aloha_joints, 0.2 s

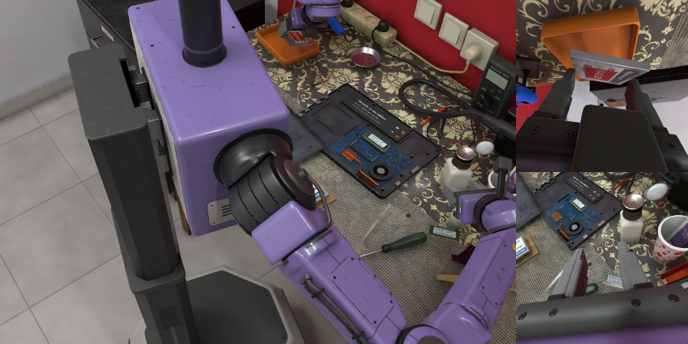R joints 39 64 126 103 101 57 -79, 511 -170 178, 20 79 -57, 97 -24 0, 41. L joints 86 70 63 95 25 102 87, 440 529 90, -10 59 -80, -98 7 18, 69. Torso joints 786. Base. Camera -107 -685 1096, 21 59 -78, 94 -34 -1
[1.500, 1.226, 1.104, 1.666, 0.436, 1.776, 1.520, 0.73, 0.687, 1.115, 2.195, 1.796, 1.754, 0.987, -1.381, 0.44, 0.786, 0.000, 0.000, 0.000]

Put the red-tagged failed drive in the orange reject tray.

[1.411, 1.128, 1.081, 1.506, 0.316, 1.822, 1.845, 0.63, 0.687, 1.116, 2.195, 1.797, 1.754, 0.986, -1.380, 0.44, 0.786, 0.000, 0.000, 0.000]
